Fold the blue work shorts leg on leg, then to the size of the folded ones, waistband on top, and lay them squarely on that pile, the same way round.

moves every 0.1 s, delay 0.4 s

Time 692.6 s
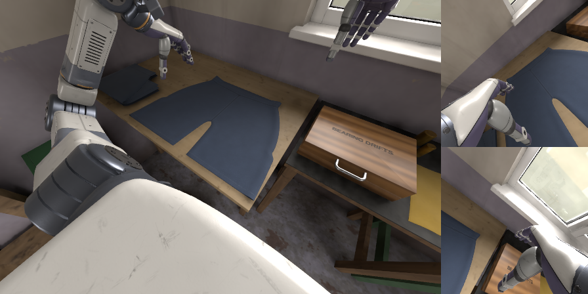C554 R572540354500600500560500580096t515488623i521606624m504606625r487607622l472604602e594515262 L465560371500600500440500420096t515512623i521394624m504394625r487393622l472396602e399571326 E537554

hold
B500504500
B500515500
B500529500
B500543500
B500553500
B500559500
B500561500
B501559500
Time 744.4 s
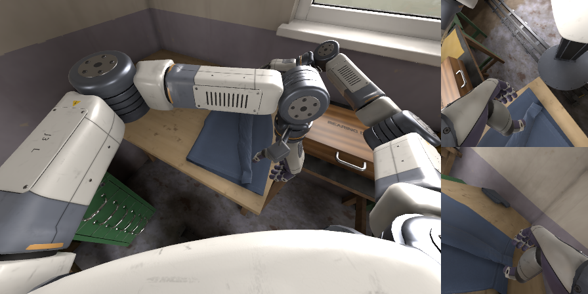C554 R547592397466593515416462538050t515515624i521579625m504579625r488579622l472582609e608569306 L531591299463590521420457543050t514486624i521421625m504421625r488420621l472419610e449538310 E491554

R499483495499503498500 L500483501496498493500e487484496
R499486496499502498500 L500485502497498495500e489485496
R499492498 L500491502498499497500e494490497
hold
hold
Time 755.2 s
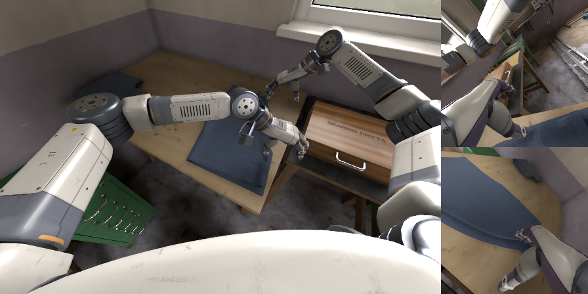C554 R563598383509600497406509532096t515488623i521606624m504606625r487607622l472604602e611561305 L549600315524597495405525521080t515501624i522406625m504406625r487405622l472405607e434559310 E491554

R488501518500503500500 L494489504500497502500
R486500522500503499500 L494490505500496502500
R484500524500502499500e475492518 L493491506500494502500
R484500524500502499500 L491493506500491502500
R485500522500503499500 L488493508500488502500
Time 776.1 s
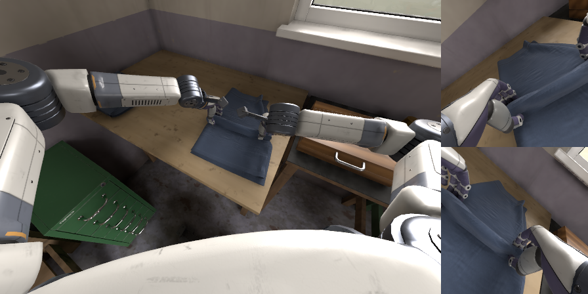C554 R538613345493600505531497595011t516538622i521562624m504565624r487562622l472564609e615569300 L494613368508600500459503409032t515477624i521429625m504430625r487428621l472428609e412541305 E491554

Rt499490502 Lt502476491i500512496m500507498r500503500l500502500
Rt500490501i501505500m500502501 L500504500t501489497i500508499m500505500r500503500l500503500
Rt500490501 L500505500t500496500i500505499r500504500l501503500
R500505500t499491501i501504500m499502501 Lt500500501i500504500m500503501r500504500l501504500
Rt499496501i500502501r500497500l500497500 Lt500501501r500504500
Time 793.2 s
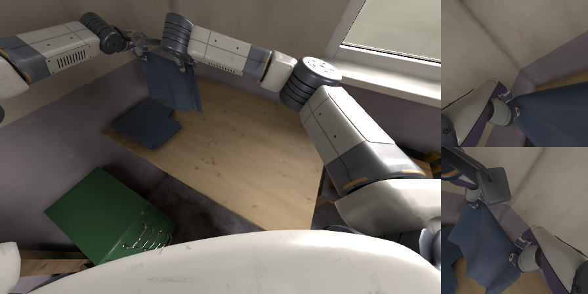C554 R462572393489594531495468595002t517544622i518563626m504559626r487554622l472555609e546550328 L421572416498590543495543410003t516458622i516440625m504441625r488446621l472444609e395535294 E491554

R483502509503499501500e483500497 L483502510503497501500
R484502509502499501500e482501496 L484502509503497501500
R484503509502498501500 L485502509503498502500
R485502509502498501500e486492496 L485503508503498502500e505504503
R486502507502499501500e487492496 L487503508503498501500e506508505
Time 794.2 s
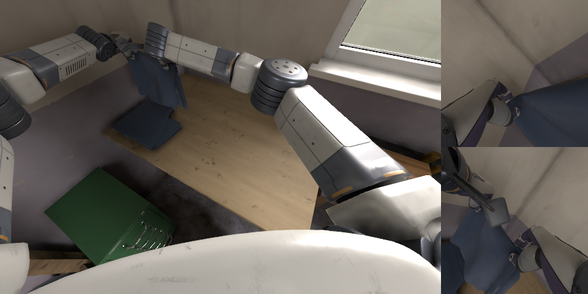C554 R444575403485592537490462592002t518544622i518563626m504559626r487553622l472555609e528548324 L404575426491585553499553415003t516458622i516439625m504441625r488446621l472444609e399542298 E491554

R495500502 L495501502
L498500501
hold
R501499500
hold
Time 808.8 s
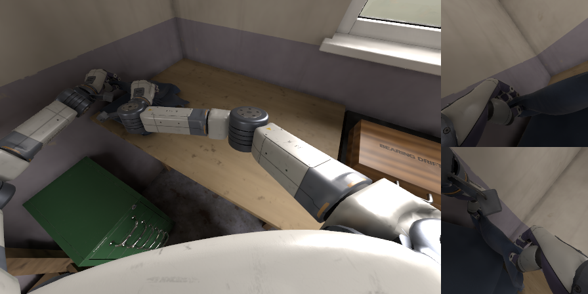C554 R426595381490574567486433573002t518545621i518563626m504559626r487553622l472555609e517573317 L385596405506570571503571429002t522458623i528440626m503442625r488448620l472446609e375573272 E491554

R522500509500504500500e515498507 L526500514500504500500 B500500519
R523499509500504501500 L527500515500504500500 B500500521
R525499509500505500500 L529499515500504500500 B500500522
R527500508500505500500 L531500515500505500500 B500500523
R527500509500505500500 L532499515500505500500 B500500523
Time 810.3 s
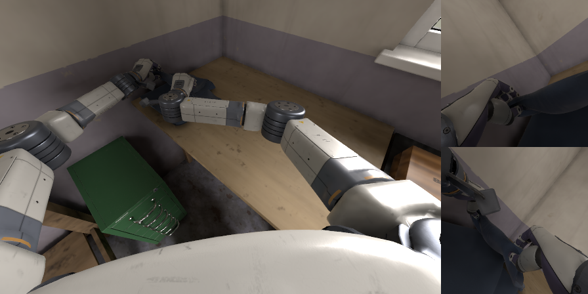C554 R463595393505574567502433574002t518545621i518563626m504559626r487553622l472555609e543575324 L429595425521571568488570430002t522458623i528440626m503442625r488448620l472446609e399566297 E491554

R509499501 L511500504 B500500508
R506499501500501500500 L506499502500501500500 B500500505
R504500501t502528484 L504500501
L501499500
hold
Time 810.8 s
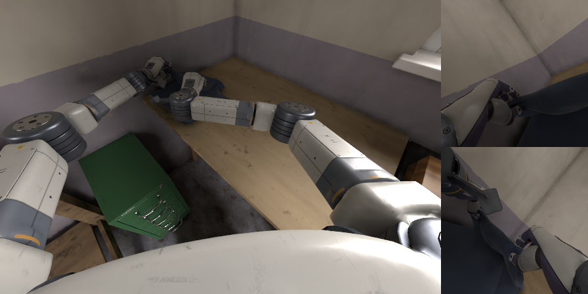C554 R472595395508574567506432573002t518545621i518563626m504559626r487553622l472555609e549575324 L439595429525571566485571431002t522458623i528440626m503442625r488448620l472446609e407565302 E491554

hold
hold
hold
R499501499500501500500 L499501499
R498502498500501499500 L498502498500501500500
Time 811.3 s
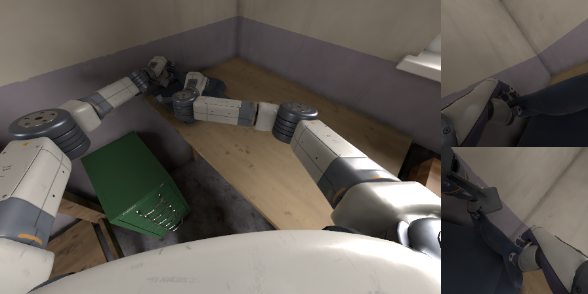C554 R474595395509574567506433574002t518545621i518563626m504559626r487553622l472555609e550575324 L441595429525571566484570431002t522458623i528440626m503442625r488448620l472446609e408564302 E491554

R497503497500501498500 L497503498500501499500
R497503497500502498500 L496503498500501499500
R497504496500502498500 L496504497500501499500
R496504496500502498500 L496503497501501499500
R495504496500503498500 L496504496501502499500
R495504496501503498500 L495504496
R495504495501502498500 L495504496500501499500
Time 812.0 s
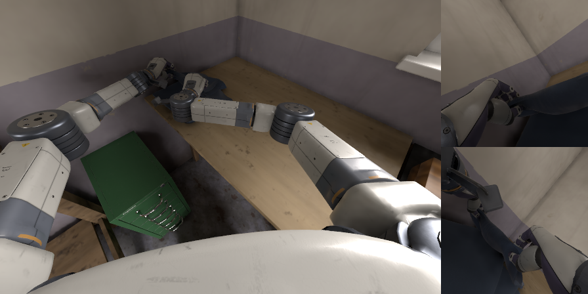C554 R473596394512574566507433574002t518545621i518564626m504559626r487553622l472555609e547576324 L440597428527570566484571431002t522458623i528440626m503442625r488448620l472446609e407565302 E491554

R496504495500503498500 L495504496500502499500
R495504495500503498500 L495504496500502499500
R494504495500503498500 L494503496501502499500
R495504495500503497500 L495505495501502498500
R494504494500503497500 L495504495
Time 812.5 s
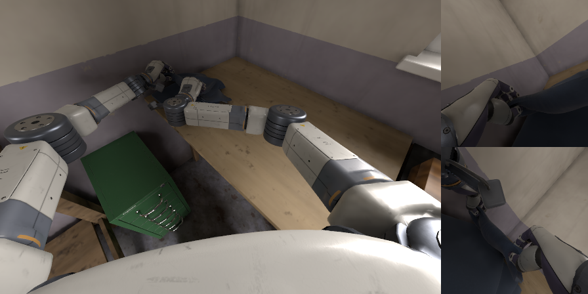C554 R471599392518573566507432573002t518545621i518564626m504559626r487553622l472555609e542577323 L438599426530569566484571432002t522458623i528440626m503442625r488448620l472446609e405566300 E491554

R494504494500503497500 L494503495500502499500
R494503494500503498500 L494503495500502499500
R495503495500503498500 L494504496500502499500
R495504495501503498500 L495504495501503499500
R494504495501503498500 L494503495501503499500
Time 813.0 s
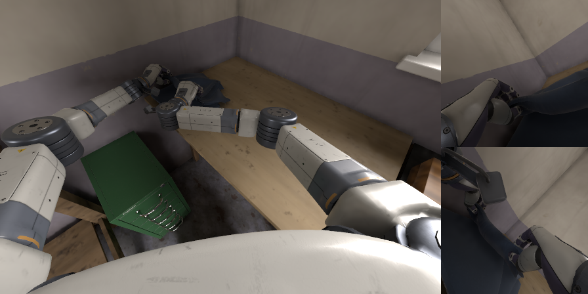C554 R469601390524572565508432573002t518545621i518563626m504560626r487553622l472555609e537578322 L435601424533568565483572433002t522458623i528440626m503442625r488448620l472446609e403567299 E491554

R494503494 L494503495500503499500
R494502494501502499500 L494503495500503499500
R495503495501503499500 L494502496501502499500
R494503495500503499500 L494503495501502499500
R495502495500503498500 L494502495501503499500
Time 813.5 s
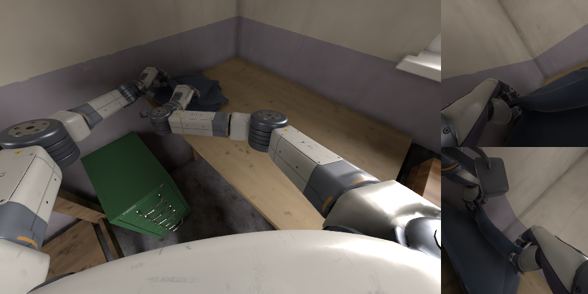C554 R466603387531571564509431572002t518545621i518563626m504560626r487553622l472555609e530579320 L433603422538567564481573435002t522458623i528440626m503442625r488448620l472446609e401568298 E491554

R495501494501502498500 L494502496
R496502495501502499500 L495502496500502499500
R495502496501502499500 L495502496500502499500
R495502496500502499500 L495501496501502500500
R496501496500502499500 L496501496501502500500
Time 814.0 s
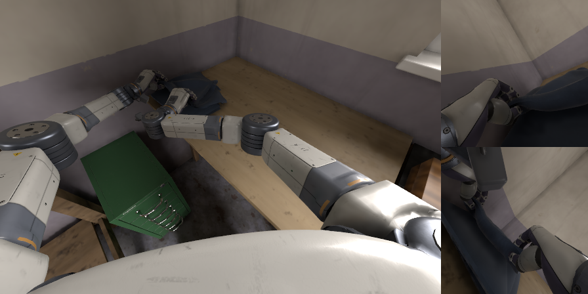C554 R463604384536569563511430571002t518545621i518563626m504560626r487553622l472555609e524580317 L429604419543565563479575437002t522458623i528440626m503442625r488448620l472446609e400568297 E491554

R497501496 L496500496501502499500
R497501496501501499500 L496500497500502499500
R497501497 L497500498
R497500498500501500500 L499500499
R499500499
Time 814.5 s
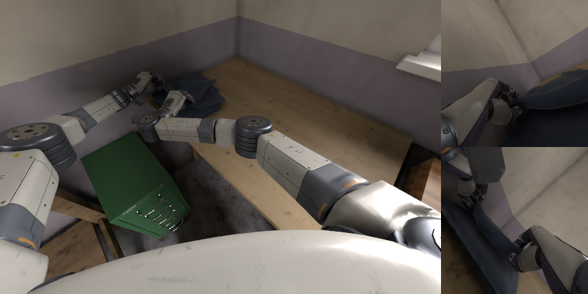C554 R461605382539568562512429570002t518545621i518563626m504560626r487553622l472555609e520580315 L427605417545564562478575438002t522458623i528440626m503442625r488448620l472446609e400569297 E491554

hold
hold
hold
R499499499 L499500499
R498500498 L498500498
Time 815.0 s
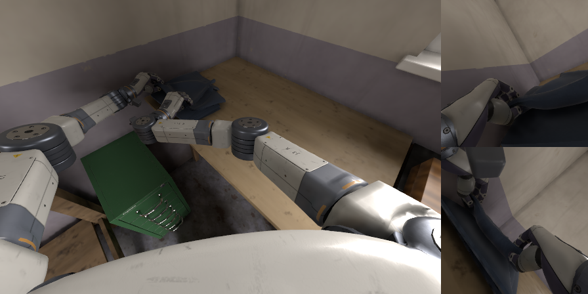C554 R460605381540567562512429569002t518545621i518563626m504560626r487553622l472555609e519580314 L426605417547564561477575438002t522458623i528440626m503442625r488448620l472446609e399569297 E491554

R497500497t501520490i502480493m500490495r500501500l500501500 L497500498t497476488i493518493m501507497r500499500l500498500
R497500497t498501499i502491497m500498498r500507500l500506500 L497500498t495495497i494508497m501500499r500493501l500494500
Rt497488503i502498499m500502499r500508499l500509500 Lt494509501i494498499m501495500r500489502l500491500
Rt496486503i501499499m500503499r500508500l500507500 Lt494511501i496498499r500490501l500492500
Rt497488502l500505500 Lt496510502i497496500m500496501l500494500
Rt498492501r500502500l500502500 Lt497506501r500498500
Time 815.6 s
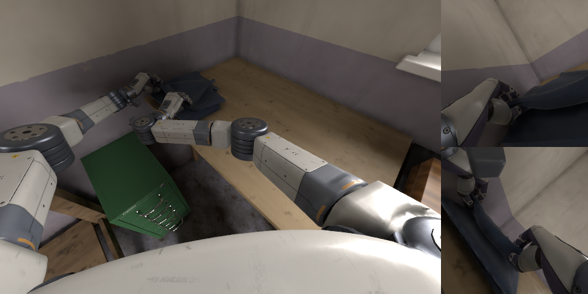C554 R459606380540567562512429569003t518544622i520564626m504560626r487554622l472556609e518581314 L426606416547564561477575438003t521459623i526440626m503442625r488448620l472445609e398569296 E491554

Rt499498500 Li500499500m500499500
Rt500499499i500503500m500503500r500503500l500503500 Lt500502500i501497500m500498500r500497500l500497500
Lt501500500
Ri500503500 Lm500498500
hold
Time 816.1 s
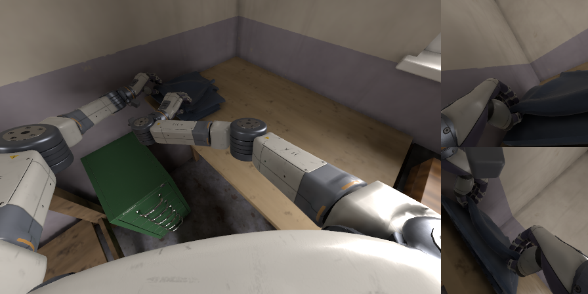C554 R459606380540567562513429569019t515529625i521562625m504563625r487563622l472565609e518581314 L425606416547564561477575438020t514472625i520437625m504436626r488436621l472435609e398569296 E491554

Rt500497500i500504500m500503500r500503500l500504500 Lt501502500i500497500m500497500r500497500l500496500
Ri500503500 Lm500497500
hold
Rr500501500
Rt500497500i500503500m500503500r500504500l500503500 Lt500504499i500497500m500497500r500497500l501497500
Lm500497500
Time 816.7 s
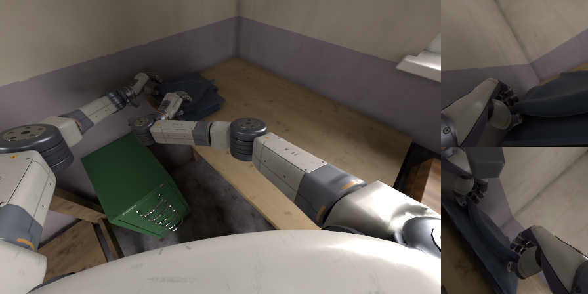C554 R459605380540567562513429569026t515526624i521567625m504568625r487568622l472570609e518581314 L425606416547564561477575438026t515474625i521432625m504433625r488432621l472430609e398569296 E491554

Lt500503500
Ll500499500
Rt500497500i500503500m500503500r500502500l500503500 Lt500503500i500497500m500497500r500497500l500497500
Lt500502500
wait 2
L500500499
R498500498 L498500498
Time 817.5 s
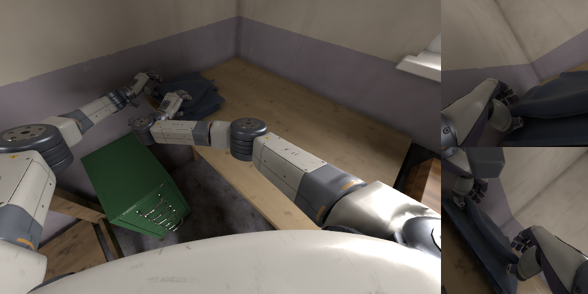C554 R459605380540567562513429569037t515521624i521573625m504573625r487574622l472576609e518581314 L425606416547564561477575438038t515480624i521427625m504427625r488427621l473424609e398569296 E491554

R496500496500499500500e499498500 L496499496500499500500
R494500494499498501500e501497501 L495499494
R494499493499497502500 L495500494500498501500
R495499492499497502500 L495500494500498501500
R495500492499497501500 L495500493500498500500
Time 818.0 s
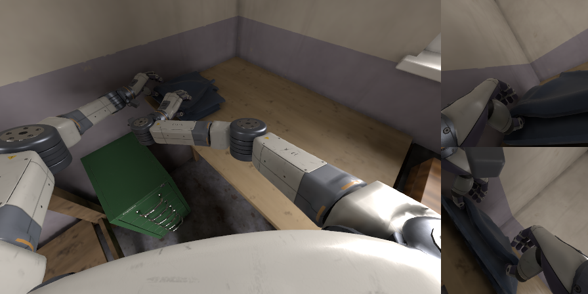C554 R458606379540567562512429569040t515520624i521574625m504574625r487574622l472577609e517580314 L425605415546564561478575438040t515481624i521426625m504426625r488425621l473423609e397569295 E491554

R495500492499497501500 L494500492500498500500
R495500491500497502500 L493500492500498501500
R496499490500497502500 L494500492500498501500
R496499490499497502500 L495500492500498501500
R497498490499497502500 L495500491500497500500
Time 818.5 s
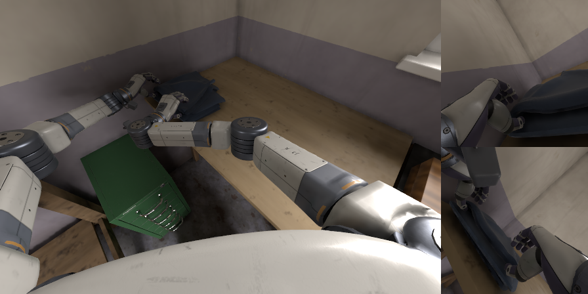C554 R455605376535569563511430571040t515520624i521574625m504574625r487574622l472577609e518580314 L422605412544564563479575438040t515481624i521426625m504426625r488425621l473423609e391569291 E491554

R498498490499496502500 L495499491500497500500
R499498490499496502500 L496499491500497501500
R500499491499496503500 L497498492500497501500
R501499492499496503500 L497498492
R502498492498496502500 L497499492499498501500
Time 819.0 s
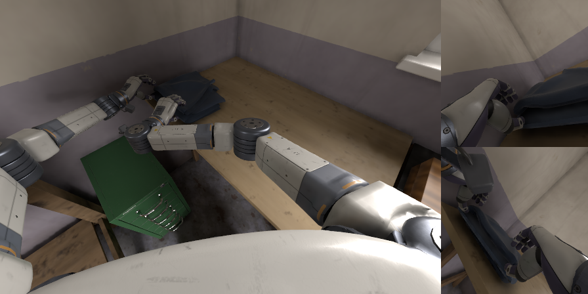C554 R453605370528571564508431572040t515520624i521574625m504574625r487574622l472577609e521582315 L419605407540565565481575437040t515481624i521426625m504426625r488425621l473423609e384570284 E491554

R504498493498497502500 L498499493498497501500
R505498494497497503500 L499497493498496501500
R507496495496496503500 L500496494497496502500
R507494494495496502500e515496506 L500494493496496502500
R509492493495496502500 L501491493496496502500
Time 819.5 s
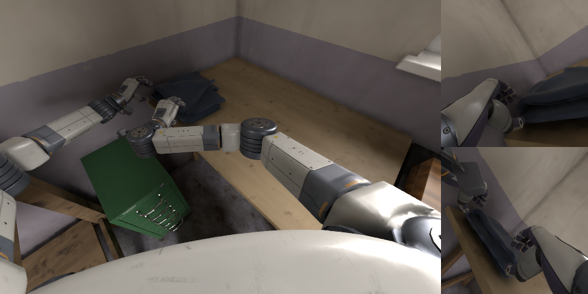C554 R454604365520574564506434575040t515520624i521574625m504574625r487574622l472577609e526583317 L417604403535566566483574435040t515481624i521426625m504426625r488425621l473423609e379571279 E491554

R509491492495497502500 L501490493496496502500
R509490492495497502500 L501488493496496502500
R510489492495497503500 L502487493496496502500
R511488491496497503500 L502486493496496502500
R512487491496497502500 L503485493496496502500
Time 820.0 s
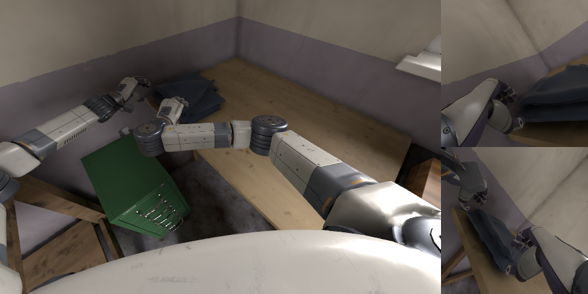C554 R457601362512580559504440580040t515520624i521574625m504574625r487574622l472577609e534582319 L417601399528572564486569429040t515481624i521426625m504426625r488425621l473423609e376571274 E491554

R511487492496497502500 L504485493496497502500
R511487492495497502500 L504486493497497502500
R511488492496497502500 L503486494497497502500
R511488493496497501500 L503486495497497502500
R511489494496498501500e512495504 L504486496497497502500
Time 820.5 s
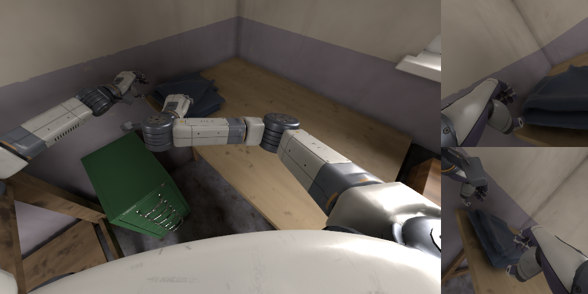C554 R463595357505585553502447585040t515520624i521574625m504574625r487574622l472577609e542582321 L418594395521577560489563423040t515481624i521426625m504426625r488425621l473423609e373568272 E491554

R510490494497498502500 L504488496497497501500
R509491494498498501500 L503489496497498501500
R508492495498498501500 L503490497498498501500
R505495497 L502494498
R502499499499500500500
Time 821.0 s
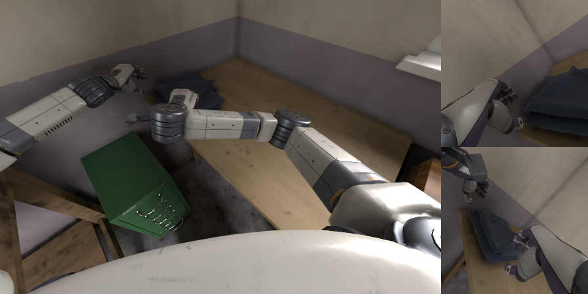C554 R468588353500588547499453588040t515520624i521574625m504574625r487574622l472577609e548580323 L419587392515581557491558419040t515481624i521426625m504426625r488425621l473423609e372564271 E491554

hold
hold
hold
R505498502499499500500t500497500i500503500m500502500r500503500l500502500 L501498500t500503500i500498500m500497500r500497500l500497500
R510497503t500495500i500505500m500505500r500505500l500505500 L502496500499500501500t500505500i500495500m500495500r500495500l500495500
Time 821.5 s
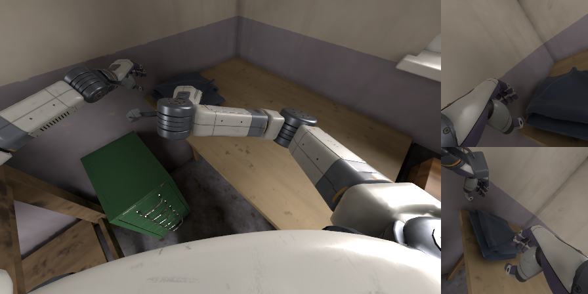C554 R471586351498589545498455589040t515520624i521574625m504574625r487574622l472577609e550580323 L420584391513582556492557418040t515481624i521426625m504426625r488425621l473423609e372562272 E491554

R514496504498499500500 L503495500499499501500i500496500
R516496504498498500500t501495500i500504500m500505500r500505500l500505500 L503494500499499501500t500505500i500495500m500496500r500496500l500496500
R517495505498498500500i500503500 L503494501498499500500m500497500r500497500
R519495506498498499500t500495500i500504500m500504500r500505500l500504500e521495500 L503493501498498500500t500505500i500496500m500496500r500496500l500496500
R520494506498498499500r500503500e523494500 L503492500498498501500t500503500i500497500
